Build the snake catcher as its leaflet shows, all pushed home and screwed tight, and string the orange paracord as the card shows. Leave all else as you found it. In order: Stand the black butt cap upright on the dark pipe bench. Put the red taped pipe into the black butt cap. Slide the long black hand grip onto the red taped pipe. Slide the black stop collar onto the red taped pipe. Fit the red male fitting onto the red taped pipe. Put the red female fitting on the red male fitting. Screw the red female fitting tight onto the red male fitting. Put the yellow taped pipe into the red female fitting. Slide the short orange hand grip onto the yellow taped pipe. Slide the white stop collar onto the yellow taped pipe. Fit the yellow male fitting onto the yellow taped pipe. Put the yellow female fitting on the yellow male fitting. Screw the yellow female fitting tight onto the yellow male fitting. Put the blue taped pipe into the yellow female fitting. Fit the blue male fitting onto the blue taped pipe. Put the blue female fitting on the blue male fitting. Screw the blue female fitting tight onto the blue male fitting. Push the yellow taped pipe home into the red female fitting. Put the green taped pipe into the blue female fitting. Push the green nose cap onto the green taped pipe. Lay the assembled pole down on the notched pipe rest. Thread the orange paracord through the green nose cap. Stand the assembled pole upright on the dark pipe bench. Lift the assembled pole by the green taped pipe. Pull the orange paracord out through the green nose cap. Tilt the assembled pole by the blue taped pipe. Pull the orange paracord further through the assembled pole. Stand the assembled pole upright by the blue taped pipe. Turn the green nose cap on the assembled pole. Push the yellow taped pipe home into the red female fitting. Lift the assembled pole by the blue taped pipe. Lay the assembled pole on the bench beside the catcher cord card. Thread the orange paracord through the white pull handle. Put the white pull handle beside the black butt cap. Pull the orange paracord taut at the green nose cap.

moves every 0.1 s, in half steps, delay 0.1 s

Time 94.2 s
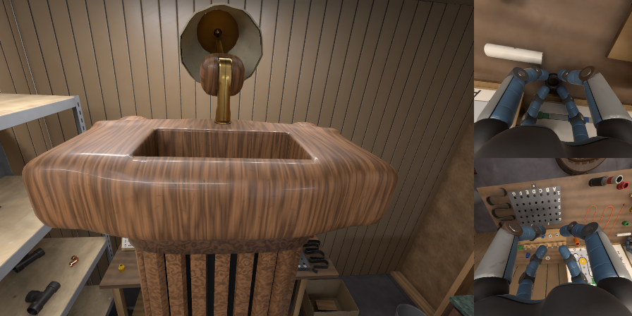C523 R568692514500600500430500571046t500467679i532500679m500532679r468500679e645632444 L425777571500600500449499414032t500527680i526500680m500475679r474500680e413648486

Lt500494496i491500495m500507495r508500495
Li492500496r508500496
Lt500495498m500506497
Lm500506498
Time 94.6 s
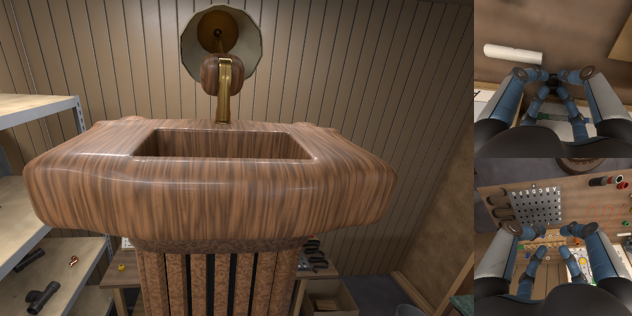C523 R568692514500600500430500571046t500467679i532500679m500532679r468500679e645632444 L425777571500600499449499414031t500526678i525500678m500476678r475500678e414648486

hold
hold
L499482494
L499460494
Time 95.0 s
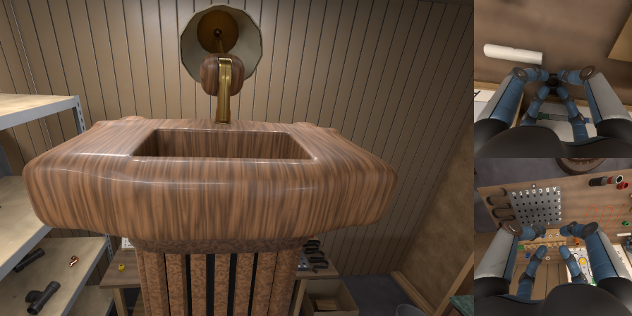C523 R568692514500600500430500571046t500467679i532500679m500532679r468500679e645632443 L425777571500600499449499414031t500526678i525500678m500476678r475500678e414648486

L497432497i493501497m500507497r507501497e424474497
L499412494
L512404482
L529406467499502498500
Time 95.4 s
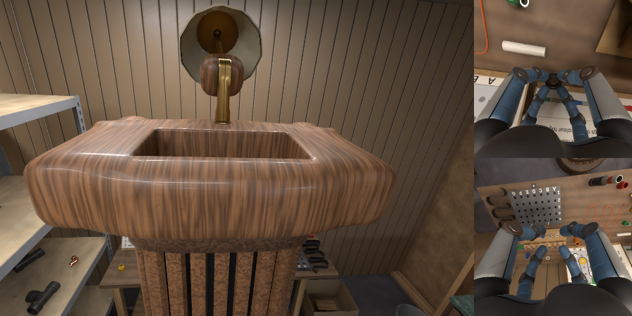C523 R568692514500600500430500571046t500467679i532500679m500532679r468500679e645632443 L426762571499600501449500414031t500526679i525500678m500476678r475500678e395643483

L549420454497504499500e454476490
L565438440497504499500e469482494
L574452434497504499500
L576462431497504499500
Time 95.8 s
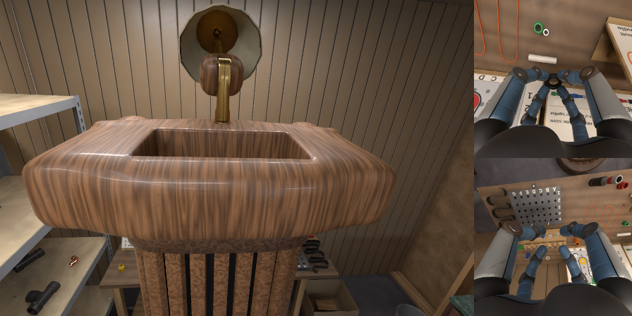C523 R568692514500600500430500571046t500467679i532500679m500532679r468500679e645632443 L438746560500600501447501415031t500526679i525500678m500476678r475500678e381638479

L577466428497504499500
L577466428497506499500e503500503
L577464428e510498507
L577464428497504499500e515502509
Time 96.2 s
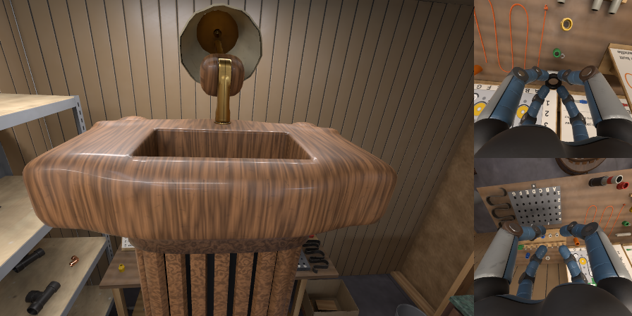C523 R568692514500600500430500571046t500467679i532500679m500532679r468500679e645632443 L455738545500600501445501417031t500526679i525500678m500476678r475500678e379639478

L577466428497506499500e520504511
L577466428e525504513
L578464430500504500500
L576464431500506500500
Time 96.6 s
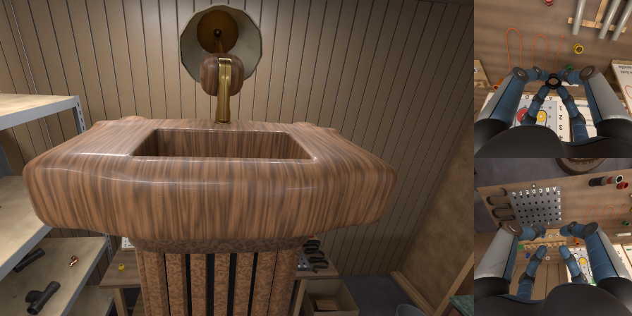C523 R568692514500600500430500571046t500467679i532500679m500532679r468500679e645632443 L475729527500600501442501419031t500526679i525500678m500476678r475500678e383640480

L576466429
L576468429497504499500e544506520
L576472429497506499500e547504523
L577476428e555510519
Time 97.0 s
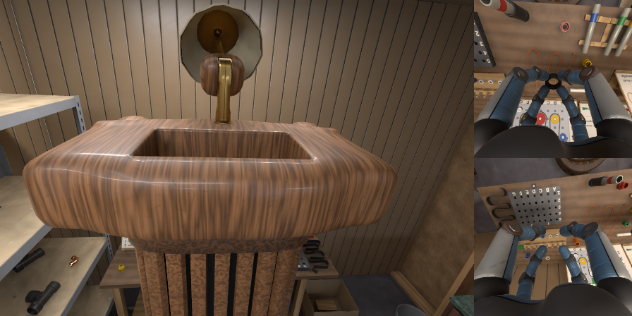C523 R568692514500600500430500571046t500467679i532500679m500532679r468500679e645632444 L490723514500600500439500421031t500526679i525500678m500476678r475500678e389641482

L579484427500504500500e561516514
L579492427500506500500e567516512
L574500430e565518508
L567506435499504498500e562518505
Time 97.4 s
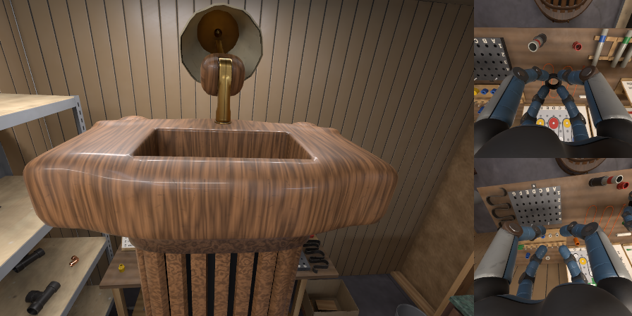C523 R568692514500600500430500571046t500467679i532500679m500532679r468500679e645632444 L509720496500600500436500423031t500526679i525500678m500476678r475500678e406645486

L549516452
L527522473
L510516487
hold
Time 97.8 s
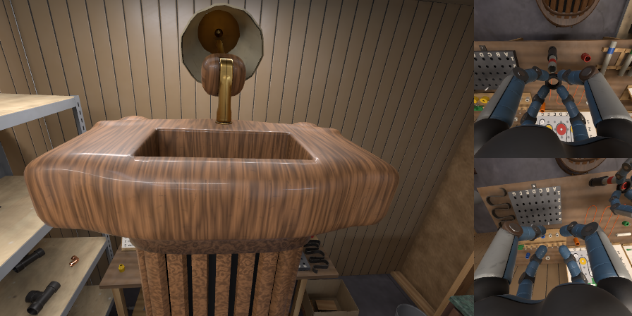C523 R568692514500600500430500571046t500467679i532500679m500532679r468500679e644632444 L517724489500600500435500424031t500526679i525500678m500476678r475500678e413648485

hold
hold
hold
hold
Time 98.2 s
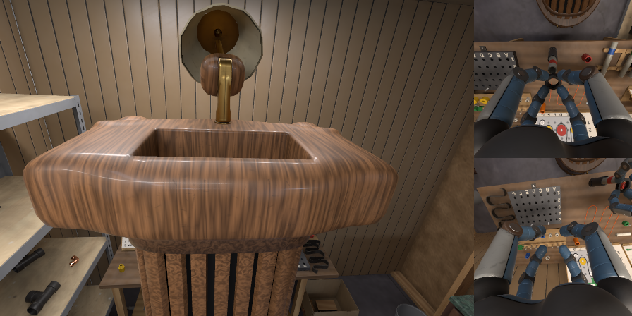C523 R568692514500600500430500571046t500467679i532500679m500532679r468500679e644632444 L517724489500600500435500424031t500526679i525500678m500476678r475500678e413648485

L497500499
hold
hold
hold
L498500495
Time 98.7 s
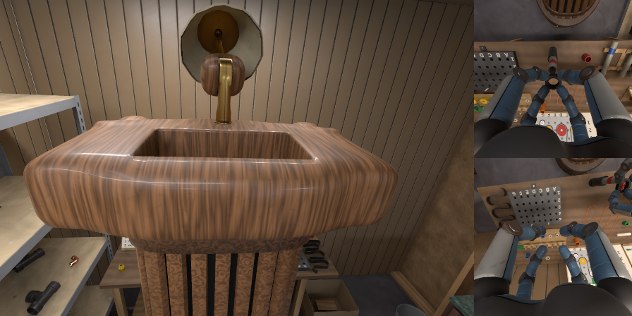C523 R568692514500600500430500571046t500467679i532500679m500532679r468500679e644632444 L517725489500600500435500424031t500526679i525500678m500476678r475500678e413648485

L499502492
L500504489
L500506489
L500506489
